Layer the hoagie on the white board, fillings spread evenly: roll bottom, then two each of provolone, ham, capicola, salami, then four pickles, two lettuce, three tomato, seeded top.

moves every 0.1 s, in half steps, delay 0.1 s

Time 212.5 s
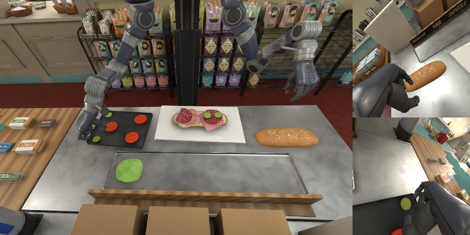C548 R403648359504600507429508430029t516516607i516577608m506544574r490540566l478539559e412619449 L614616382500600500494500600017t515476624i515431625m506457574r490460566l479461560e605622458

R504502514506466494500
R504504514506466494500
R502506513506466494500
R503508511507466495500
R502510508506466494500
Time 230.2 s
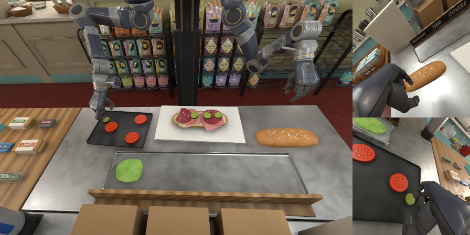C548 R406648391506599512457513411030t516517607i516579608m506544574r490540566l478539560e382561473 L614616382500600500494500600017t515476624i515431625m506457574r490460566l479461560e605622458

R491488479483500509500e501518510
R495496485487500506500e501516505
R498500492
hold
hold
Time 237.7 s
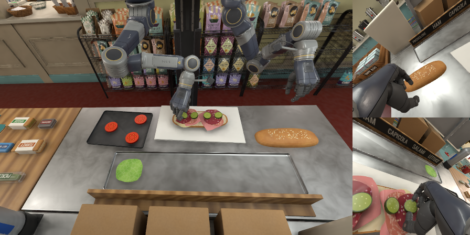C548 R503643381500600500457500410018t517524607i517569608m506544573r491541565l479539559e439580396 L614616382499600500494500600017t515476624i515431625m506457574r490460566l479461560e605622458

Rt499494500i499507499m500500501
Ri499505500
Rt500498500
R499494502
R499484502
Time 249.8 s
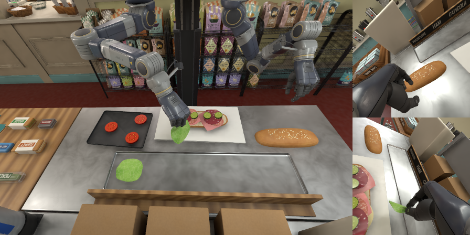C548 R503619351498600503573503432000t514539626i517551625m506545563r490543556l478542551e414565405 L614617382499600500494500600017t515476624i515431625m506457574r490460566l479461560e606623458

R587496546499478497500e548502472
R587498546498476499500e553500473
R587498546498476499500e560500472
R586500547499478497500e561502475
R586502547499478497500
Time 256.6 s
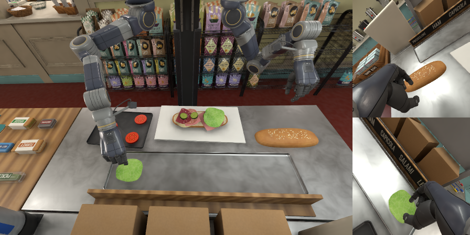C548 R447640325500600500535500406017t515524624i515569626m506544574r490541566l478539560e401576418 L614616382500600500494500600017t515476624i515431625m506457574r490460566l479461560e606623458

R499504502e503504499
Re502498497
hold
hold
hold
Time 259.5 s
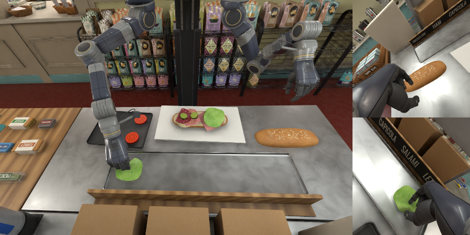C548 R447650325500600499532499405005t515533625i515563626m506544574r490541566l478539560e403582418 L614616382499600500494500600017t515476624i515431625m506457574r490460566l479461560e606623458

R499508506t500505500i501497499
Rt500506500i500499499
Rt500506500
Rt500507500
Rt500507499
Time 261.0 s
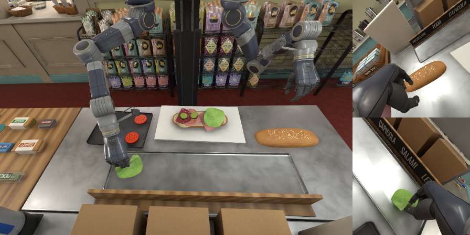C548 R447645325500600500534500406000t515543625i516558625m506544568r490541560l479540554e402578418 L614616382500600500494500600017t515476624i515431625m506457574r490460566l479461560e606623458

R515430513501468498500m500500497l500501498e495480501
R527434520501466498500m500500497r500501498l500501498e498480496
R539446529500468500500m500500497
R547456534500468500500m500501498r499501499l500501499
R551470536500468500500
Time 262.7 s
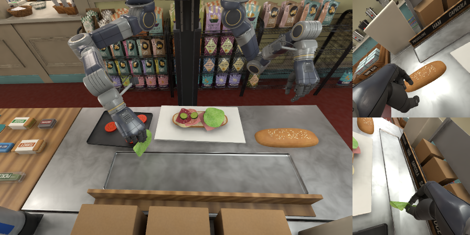C548 R465624337500600501575500434000t515543625i516558625m507545563r490543556l478542551e401574417 L614616382500600500494500600017t515476624i515431625m506457574r490460566l479461560e606623458

R569482549500486500500e505484491
R576484553500484500500e510488487
R577486554500484500500e514492483
R579490555501484498500e518494480
R581492556501484498500e527494474
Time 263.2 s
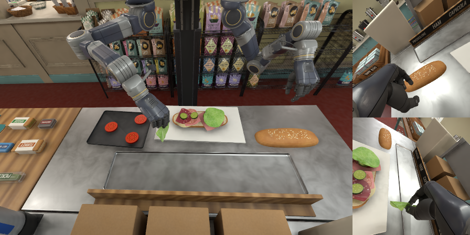C548 R487619352500600500584500446000t515543625i516558625m507545563r490543556l478542551e404569414 L614616382499600500494500600017t515476624i515431625m506457574r490460566l479461560e606623458

R581494556500484500500e527492474
R581496556500484500500e533496471
R578498557501482498500e536494470
R575502557501482498500e538498471
R566504554500484500500
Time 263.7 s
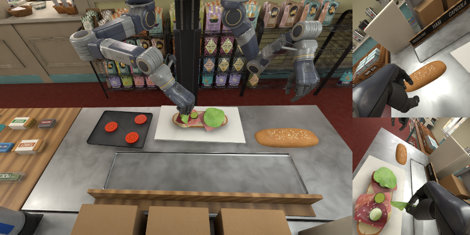C548 R509619367500600501592501461000t515543625i516558625m507545563r490543556l478542551e413567406 L614616382499600500494500600017t515476624i515431625m506457574r490460566l479461560e606623458

R553506552498484499500
R532510544498486499500
R513514538501490498500
R487518527
R464520518e468510523
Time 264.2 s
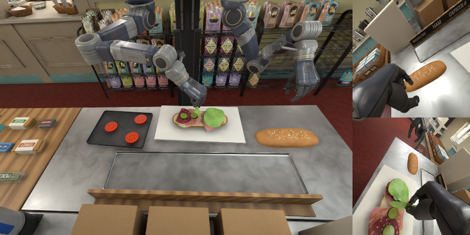C548 R517622378500600501596500471000t515543625i516558625m507545563r490543556l478542551e417569403 L614616382499600500494500600017t515476624i515431625m506457574r490460566l479461560e606623458

R456518516500500500500e463508527
R457518514e469508526
R461524512
R465532512
R470534513
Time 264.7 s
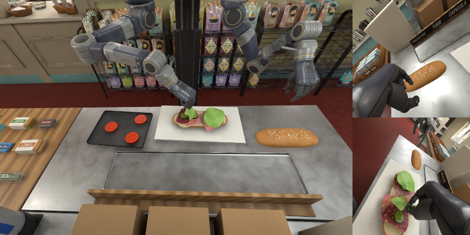C548 R506628381500600501596500471000t515543625i516558625m507545563r490543556l478542551e408572410 L614616382499600500494500600017t515476624i515431625m506457574r490460566l479461560e606623458

R473532510
R479526509
R484520507
R495514501
R503508499
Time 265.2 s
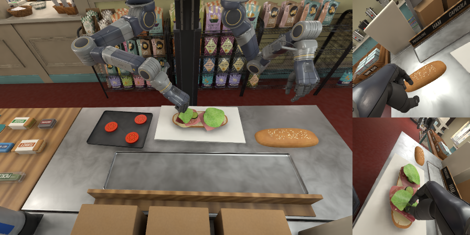C548 R501636383500600501596500471000t515543625i516558625m507545563r490543556l478542551e403578416 L614616382500600500494500600017t515476624i515431625m506457574r490460566l479461560e606623458

R508504498
R510502499
hold
hold
R499500502
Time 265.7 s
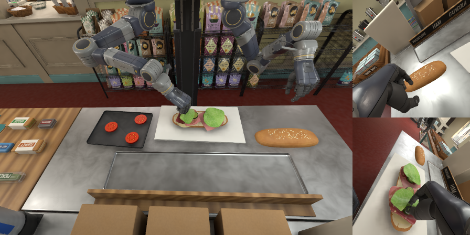C548 R502637382500600501596500471000t515543625i516558625m507545563r490543556l478542551e405578415 L614616382499600500494500600017t515476624i515431625m506457574r490460566l479461560e606623458

hold
hold
hold
R496498502t501506498i501493498m500500501r500500501
R494498503t500496499i500501499m500501503r500499504l501498502
R491498504t500485500i499509500m500497507r500497508l501499505e496492502
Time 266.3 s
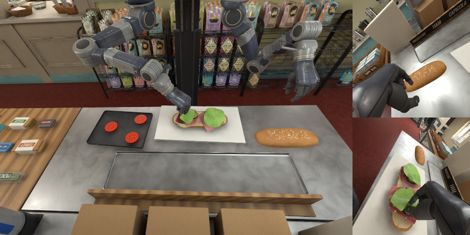C548 R502637382500600501596500471000t515543625i516558625m507545563r490543556l478542551e404578415 L614616382499600500494500600017t515476624i515431625m506457574r490460566l479461560e606623458

R491500504t500482500i499512500m500498510r500498505l501498505
R493500505t500485500
R493500505r500500502l500500502
R494498503t500498500l500500502
R494496503r500500502
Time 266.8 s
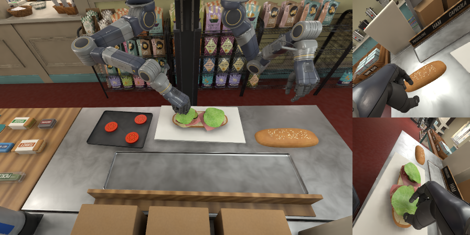C548 R500637383500600501596500471017t515524624i515569625m507543574r490540563l479540557e403577417 L614616382499600500494500600017t515476624i515431625m506457574r490460566l479461560e606623458

R495486504r500500502l500500502
R496472502r500500502
R499452502l500500501
R499442502
R501460503
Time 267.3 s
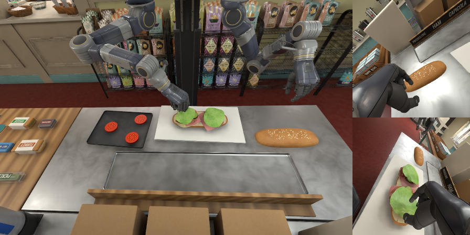C548 R499631383500600501596500471017t515524624i515569625m507543574r490540566l478540559e402575417 L614616382499600500494500600017t515476624i515431625m506457574r490460566l479461560e606623458

Rl501499501
R499498502
hold
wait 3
R497500501
hold
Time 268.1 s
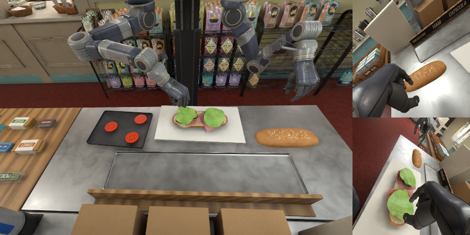C548 R499626383500600501596500471017t515524624i515569625m507543574r490540566l479539560e401572417 L614616382499600500494500600017t515476624i515431625m506457574r490460566l479461560e606623458

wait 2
Rt500499500i500502501
Rt500491502i499511502
Rt500478502i500520502
Rt500470500i500529499
Rt501473496i501525496
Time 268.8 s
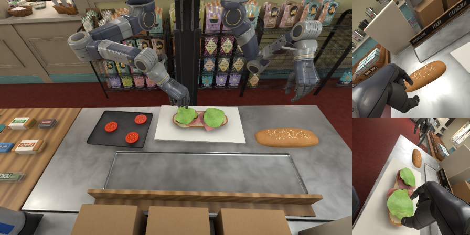C548 R499626383500600501596500471039t515510627i514585628m507543574r490540566l479539560e401573417 L614616382499600500494500600017t515476624i515431625m506457574r490460566l479461560e606623458

hold
Rt500492498
hold
hold
R479500500500504500500t500506501i500499500e489490512
R458500497500508500500t500516501i500490500e474490529
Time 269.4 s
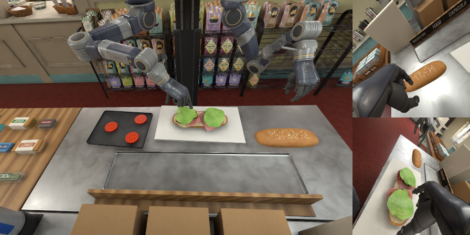C548 R499626383500600501596500471069t515488623i515601625m507543574r490540566l479539560e401573417 L614616382499600500494500600017t515476624i515431625m506457574r490460566l479461560e606623458

R436500495498512499500t500516499i500490500
R420502495498516499500t500513494
R406502494500518500500t500506495i500496495
R398500492502516501500t500502496i500496494e460500576
R397500491499516502500t500502501i500496498e468498576
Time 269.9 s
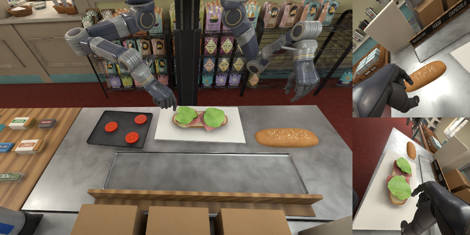C548 R481627381500600500591500459044t515507620i515589625m507543574r490540566l479539560e391573432 L614616382499600500494500600017t515476624i515431625m506457574r490460566l479461560e606623458

R395502490499516502500t500507499i500493499m500500498r500500498l500500498e472502576
R397502491500516500500t501500499i500500498m499500501r500500499l500500499e480506571
R397502491500518500500t499498498r500500501e485504565
R398500489500518500500t500496499r500500501l500500501
R397500491502516501500
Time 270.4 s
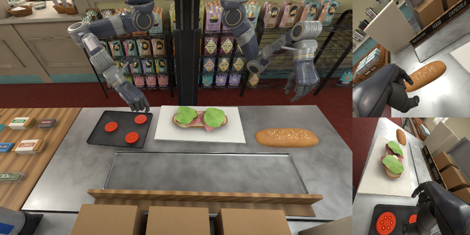C548 R452627378500600500583500445039t516509618i515584620m506543574r490540565l479539559e384573453 L614616382500600500494500600017t515476624i515431625m506457574r490460566l479461560e606623458

R397502491501516503500e497504542
R398508489499516502500e498502536
R404524491499516502500e501514531
R413542494500516500500e504524521
R438558496500518500500e505526515
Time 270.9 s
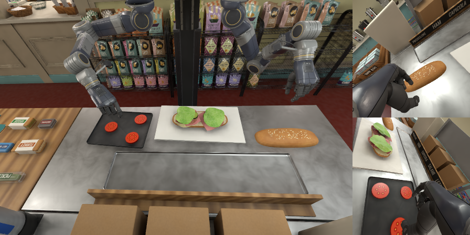C548 R422631375500600500573500432042t516508618i515586619m506543575r490540566l479539560e383578466 L614616382499600500494500600017t515476624i515431625m506457574r490460566l479461560e606623458

R463566497499518502500
R484558500499514502500
R495544501499510502500
R499522502
R499506502500502500500
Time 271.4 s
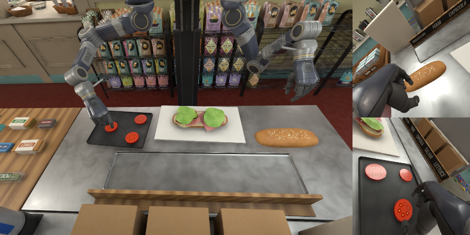C548 R414646374500600500564500423042t515508618i515586619m506543575r490540566l479539560e385585468 L614616382500600500494500600017t515476624i515431625m506457574r490460566l479461560e606623458

hold
hold
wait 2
R503498502
hold
hold
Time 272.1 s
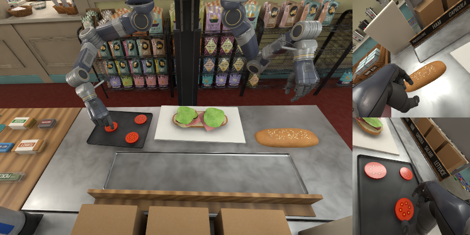C548 R414646374500600500563500422042t516508618i515586619m506543575r490540566l479539560e385585468 L614616382500600500494500600017t515476624i515431625m506457574r490460566l479461560e606623458

hold
R499510502
R499520502
R501526503502500501500
R501528503
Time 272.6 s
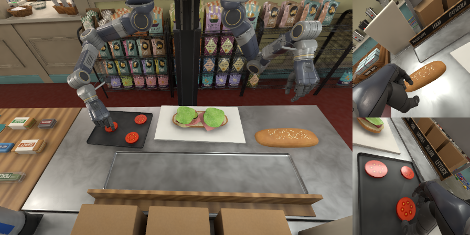C548 R414650374499600501563501423042t515508618i515586619m506543575r490540566l479539560e386587468 L614616382500600500494500600017t515476624i515431625m506457574r490460566l479461560e606623458

R500522500e503508495
R500514500e500500496
Ri499501500
Rt499500500
hold
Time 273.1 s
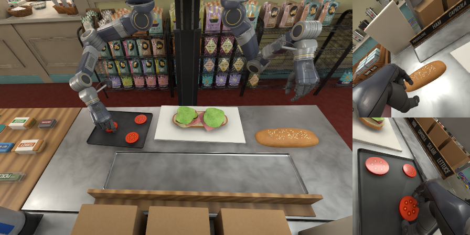C548 R414652374499600500563501422041t515508618i515585618m506543575r490540566l479539560e386587467 L614616383499600500494500600017t515476624i515431625m506457574r490460566l479461560e606623458

hold
R499514502t500503497i500496494
R499518502t500505492i500495492
R499520502t500505492
R502518501t501506493i501496494
R502512501t500503500i500497499m500500499
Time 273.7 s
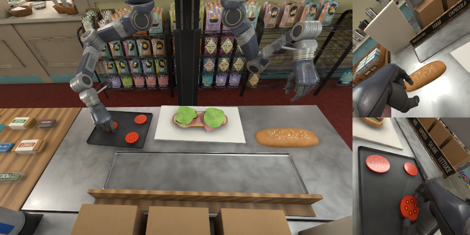C548 R414654374499600501563501422035t515512610i515581610m506543575r490540566l479539560e386588467 L614616382500600500494500600017t515476624i515431625m506457574r490460566l479461560e606623458

R501510503t500508499i501491498m501500497r500500498l500500498
Rt500512498i502487496r500500497l501500497
R501510503m500500497r500500497
Rt501511498m500500497r500500497l501501497
R501504503502500501500t501508499i501493499m500500497r500500497
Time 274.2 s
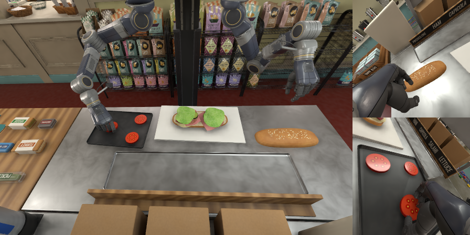C548 R414655374499600501563501422029t515516607i516576606m506543571r490540563l479539557e386589467 L614616382500600500494500600017t515476624i515431625m506457574r490460566l479461560e606623458

R502502501508500507500t501506499i500495500m500500497r500500497l500500498
R503498499515500513500t501505499i500496500m500500497r500500497l500500498
R503494499521500516500t501504499m500500497l500500498
R503492499521500516500t500503499i500497501m500501498r500501499l500501499
R503490499515500511500i500498500m500501500r500502500l500501500
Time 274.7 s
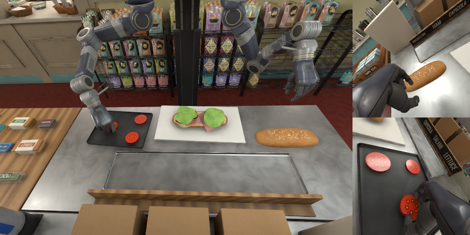C548 R414654374491599511562514423028t516517607i516576607m506543567r490540559l479540554e385583460 L614616382500600500494500600017t515476624i515431625m506457574r490460566l479461560e606623458

R502488501t500502499m500500502r500501501l500500502
R501486503m500499503r500500502
R500482504i500498500m500499504r500499503l500499503
R499476502
R500472500t499500500m500500503r500500502l500500502e497482498
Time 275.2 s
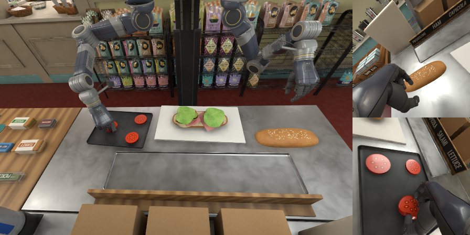C548 R414650374486598517562522424027t516518607i516577608m506543570r490541562l478540556e384578457 L614616382500600500494500600017t515476624i515431625m506457574r490460566l479461560e606623458

R502468501r500500502e497480498
R501468503l501500501e497478498
R501480503m500500501l501500501e498488499
hold
Rr500500501
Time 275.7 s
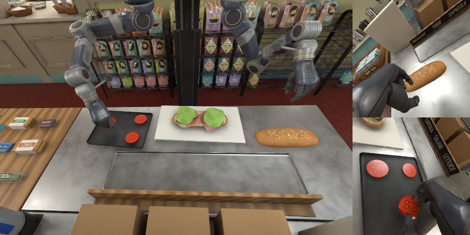C548 R414644374486598517562522424028t516517607i516577608m506543572r490540564l479540558e383574457 L614616382500600500494500600017t515476624i515431625m506457574r490460566l479461560e606623458

hold
Rl500500501
Rm500500501
R501486503
R502466501498502499500
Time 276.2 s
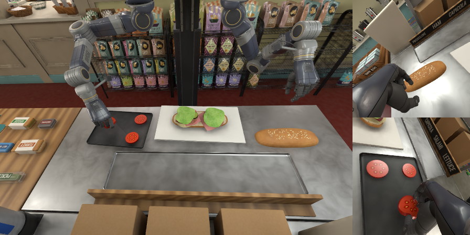C548 R414643374486598517562522424028t516517607i516577608m506543573r491540565l479540559e383573457 L614616382500600500494500600017t515476624i515431625m506457574r490460566l479461560e606623458

R508444502497506498500
R519426504497508498500e495464509
R544428504497508498500e497458498
R573450505497508498500t501499500i500502500m500500501r500500501l500499501e499468490
R594474506495508497500e503476474
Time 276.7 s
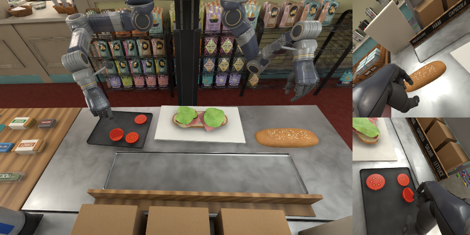C548 R421628375489598515557519420027t516518607i516575608m506543573r491540565l479540559e382566458 L614616382500600500494500600017t515476624i515431625m506457574r490460566l479461560e606623458

R580490505495506497500t500499500
R541500505
hold
R499500502
hold
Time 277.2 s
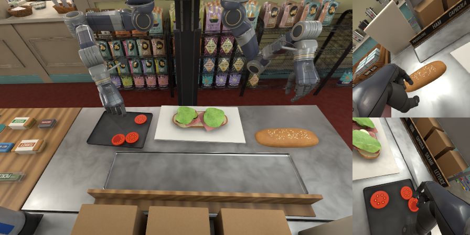C548 R435626375490599513555516418029t516517607i516577608m506543574r491540566l479539560e383563455 L614616382500600500494500600017t515476624i515431625m506457574r490460566l479461560e606623458

Rt500498501i500502501
R508498509498498499500t499493509i499508511
R521498519497496498500t499493510
R536504530496492495500
R547510539494490494500t500498503
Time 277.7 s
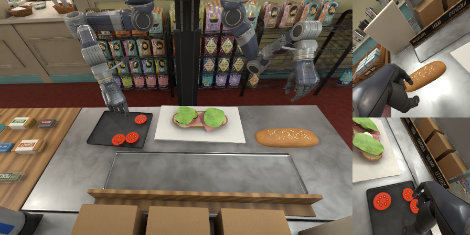C548 R438626377491599511557514419039t515510616i515585618m506543574r491540566l479539560e382564456 L614616382500600500494500600017t515476624i515431625m506457574r490460566l479461560e606623458

R547530539492488493500t500499501
R540552535492488493500t500499501e501538519
R529564526492488493500e503544518
R516564516492488493500e505548519
R507554508492490493500e507542516
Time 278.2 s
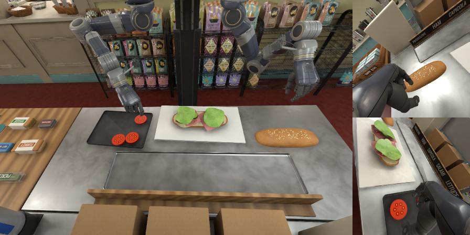C548 R448638386497600503566505425041t515508618i515585619m506543574r491540566l479539560e383572461 L614616382499600500494500600017t515476624i515431625m506457574r490460566l479461560e606623458

R502540504494492494500e505528512
R499524502
hold
hold
R499510502
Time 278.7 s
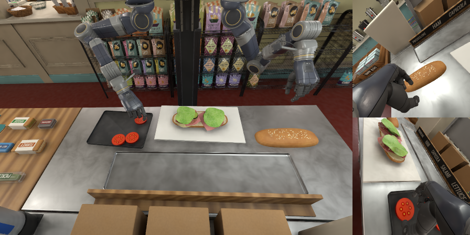C548 R449646386500600500570500428041t515508618i515585619m506543574r491540566l479539560e384579464 L614616382500600500494500600017t515476624i515431625m506457574r490460566l479461560e606623458

R500522500
R502526501
R502526501
R500520500
R499512502
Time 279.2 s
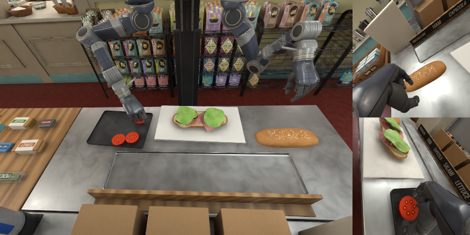C548 R449652386500600500570500428041t515508618i515585619m506543574r491540566l479539560e384583463 L614616382500600500494500600017t515476624i515431625m506457574r490460566l479461560e606623458

R499508502i500501500
R499508502
hold
hold
R499508502502500501500
R499508502503500502500
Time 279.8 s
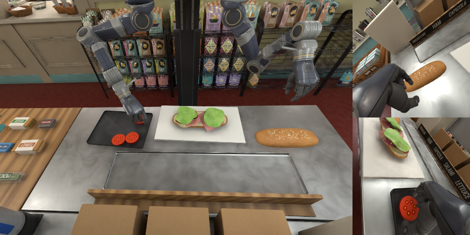C548 R449652386499600500570501428041t515508618i515585618m506543574r491540566l479539560e385583463 L614616382499600500494500600017t515476624i515431625m506457574r490460566l479461560e606623458

hold
hold
R498508503500500500500
R498508503498500499500i499502502
hold
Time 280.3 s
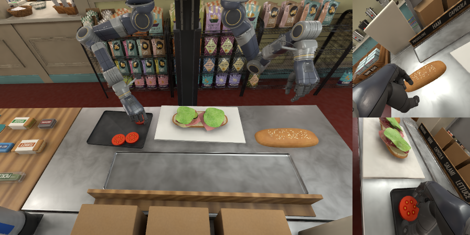C548 R449652386499600501570501428041t515508618i515585618m506543574r491540566l479539560e385583463 L614616382499600500494500600017t515476624i515431625m506457574r490460566l479461560e606623458

hold
Ri500502501
hold
Rt500503497i500498495
R498514503t500505493i500496493
R499518502t500505492i500495492
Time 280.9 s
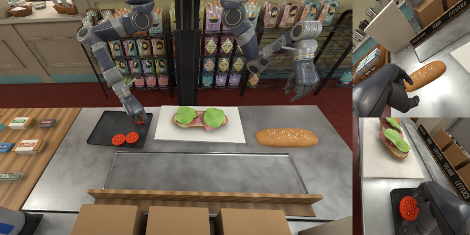C548 R449653386500600500570500428040t515509616i515584617m506543574r491540566l479539560e385583463 L614616382500600500494500600017t515476624i515431625m506457574r490460566l479461560e606623458

R500516500t501505493i501495493
R499514502t501503498i501497499
R498512503t501506500i501493500m500500499r500500499l500501499
Rt501511498i502488497m500500497r500500497l501500497
R500512504t501513497i502485495
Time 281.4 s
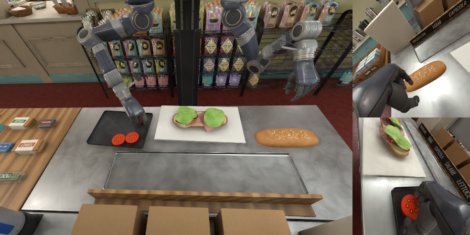C548 R449654385500600500570500428033t515514609i515581610m506543574r491540565l479539559e385584463 L614616382499600500494500600017t515476624i515431625m506457574r490460566l479461560e606623458

Rt501513497i502487496m500500497r500500497l501500497
Rt502512498i502490497m500500497r499500497l501500497
R499506502502500501500t502509498i501493498m500500497
R499502502511500509500t502506499i501495499m500500497r500500497l500500498
R502498501520500518500t501505499i500496500m500500497r500501497l500500498
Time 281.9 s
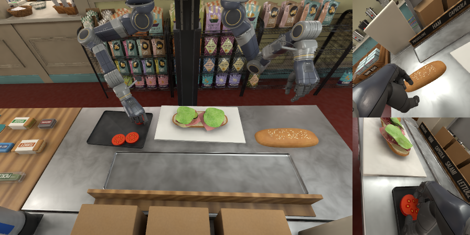C548 R449655386499600502569502428027t516518607i517576606m506543569r490540561l479539555e385584460 L614616382500600500494500600017t515476624i515431625m506457574r490460566l479461560e606623458

R503494499522500522500t500502500i500498501m500500497l500501498
R503494499522500522500t499500500i500500501m500501500r500501500l500501500
R500496500514500515500m500500503r500500503l500501503
Rt500501499m500500505r500500505l500500504
Rm500500505l500499504
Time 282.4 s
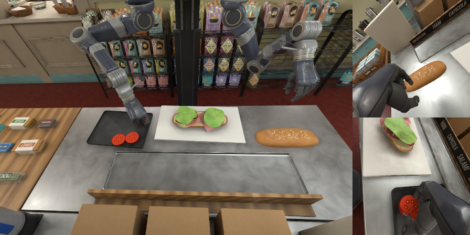C548 R449653386483597517568524430029t516517607i516577607m506544568r490541560l479540555e386578447 L614616382500600500494500600017t515476624i515431625m506457574r490460566l479461560e606623458

Rr500500503
R498502503502502501500m500500502
R501502510502514501500l500500501e500498500
R502500517500528500500m500500501r500500501e498500511
R501502526500534500500
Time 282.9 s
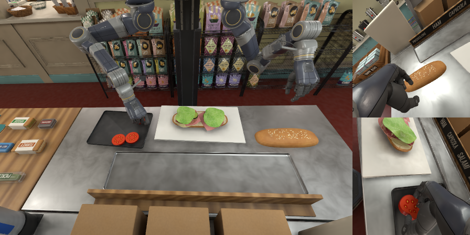C548 R449653387484597519562524426029t516517607i516578607m506543573r490541564l478539558e386578449 L614616382500600500494500600017t515476624i515431625m506457574r490460566l479461560e606623458

R500502528502536501500
R499502530502536501500
R502502529502536501500
R502502529502536501500
R502502529502536501500
